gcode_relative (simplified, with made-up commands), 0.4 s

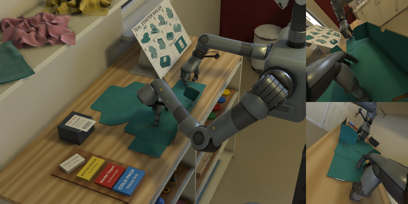R 563 -269 4, 6 14 -99, 33 93 15, 28, tips 17 16 107, 27 77 109, 6 44 75, -13 40 67. L 579 36 14, 0 -2 -100, -12 99 -2, 71, tips 17 14 121, 29 -102 124, 6 -44 75, -13 -40 67. Base. Camera -135 1408 1248, 38 -70 -60, -89 -45 -5

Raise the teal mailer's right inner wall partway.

T1 G91 G1 X0.0 Y10.3 Z-0.2 A0.0 B0.0 C0.0 S28.4
T1 M100 (thumb) 0.8 -1.0 -0.3
T2 G91 G1 X0.0 Y0.0 Z0.0 A0.0 B0.0 C0.0 S55.9
M100 (base) 0.0 0.0 -0.1
